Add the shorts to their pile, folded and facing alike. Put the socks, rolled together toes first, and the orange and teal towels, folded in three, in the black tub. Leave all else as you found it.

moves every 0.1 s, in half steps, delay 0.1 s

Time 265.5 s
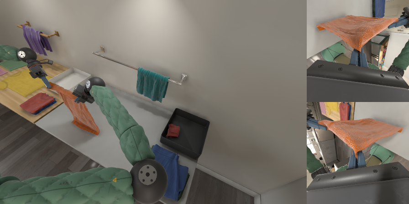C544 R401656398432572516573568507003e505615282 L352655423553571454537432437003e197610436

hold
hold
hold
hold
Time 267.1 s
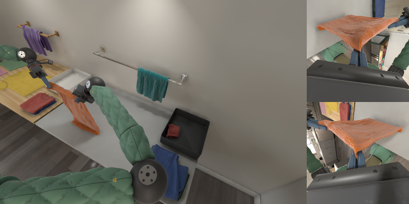C544 R401656398432572516573568507003e505615282 L352655423553571454537432437003e197610436

hold
hold
hold
hold
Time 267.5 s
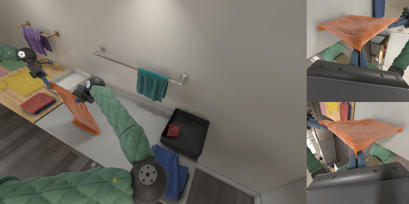C544 R401656398432572516573568507003e505615282 L352655423553571454537432437003e197610436

hold
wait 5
R507498507 L501498507
R510500516 L505500517
R516502526 L512504527
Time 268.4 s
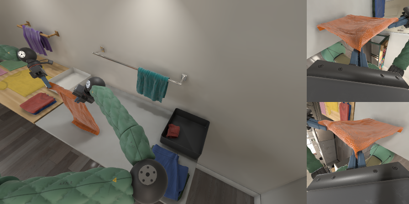C544 R401656399432572516573568507003e505615282 L353655424553571454537432437003e197610437

R521506536 L516508537
R525508543501502501500e494504537 L520510544
R526512547 L525512549
R527514549 L525514549
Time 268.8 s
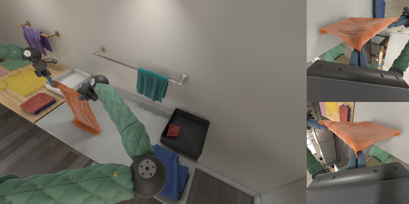C544 R405657406432571516573568507003e504616286 L356657430553571454537432437003e201611439

R527516546 L523516547e538508519
R525516543 L520520544e541510519
R523520541 L520522544e541514519
R523526541 L519526543e543516519
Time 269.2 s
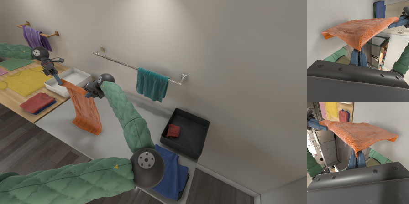C544 R410661415431571516572569507003e503617292 L361661440553571454537432437003e207612442

R523530541 L519528543
R523532541 L519532543
R522534540 L518536541
R522536537 L518536539
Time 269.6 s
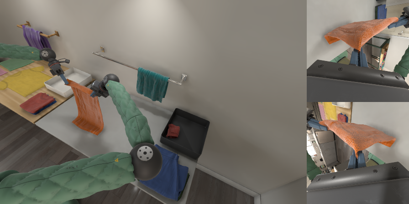C544 R414667424431571516572569507003e502620298 L366667449553571454537432437003e213615445

R521538536 L516538537
R521540536 L518540539
R521542536 L518542539
R521544536e486522544 L518544539
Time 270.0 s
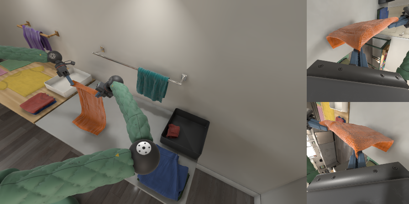C544 R418675432431571516572569507003e500624304 L370675456553571454537432437003e219619447

R522542537 L518542539e548524515
R522542537 L516544537
R521542536 L516542537
R519542534 L516542537
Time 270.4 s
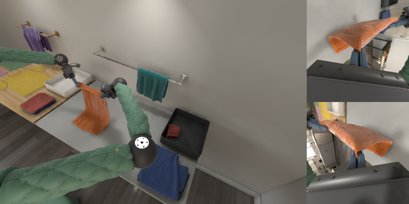C544 R422684440431571516572569507003e498627310 L374684464553571454537432437003e225623449

R519538537 L516540540
R520540539 L518540541
R523540539 L518540541
R523536541 L519538543
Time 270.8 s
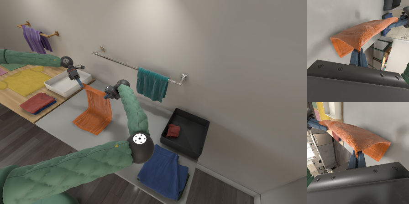C544 R426693447431571516572569507003e496632316 L377693472553571454537432437003e232628451

R526536544 L520536544
R526536544 L522536546
R525536543 L520536544
R525538543 L519538546e568530507
